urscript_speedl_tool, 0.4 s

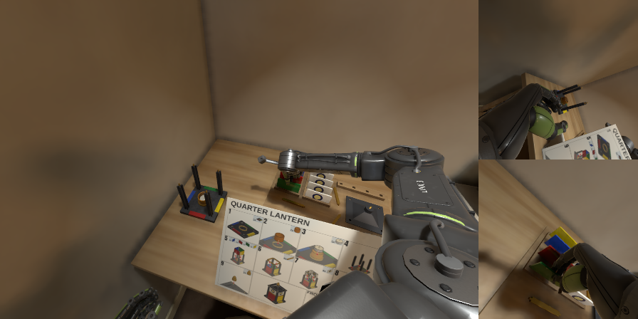R 217 598 528, 12 99 -6, 42 0 91, 0, tips 15 39 124, 24 54 126, 7 54 125, -10 41 65, -21 39 58. L -204 528 95, 62 -8 78, 75 -26 -61, 26, tips 15 -27 124, 21 -67 125, 4 -67 126, -12 -68 122, -27 -70 109. Base. Camera 680, 0 66 75, 100 0 0

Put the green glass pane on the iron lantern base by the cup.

speedl(in_tool([-0.002, -0.004, -0.079, 0.00, 0.00, 0.00]), a=5) # right
rq_move(255) # right
set_thumb([0.001, 0.005, -0.001]) # right
set_index([0.000, -0.002, -0.001]) # right
set_middle([-0.001, -0.003, 0.000]) # right
set_ring([0.000, 0.000, -0.006]) # right
set_little([-0.001, -0.001, -0.006]) # right
speedl(in_tool([0.000, 0.000, 0.000, 0.00, 0.00, 0.00]), a=5) # left
rq_move(187) # left
set_thumb([0.000, 0.000, 0.000]) # left
set_index([0.000, 0.000, 0.000]) # left
set_middle([0.000, 0.000, 0.000]) # left
set_ring([0.000, 0.000, 0.000]) # left
set_little([0.000, 0.000, 0.000]) # left
set_base([0.000, 0.000, 0.000])
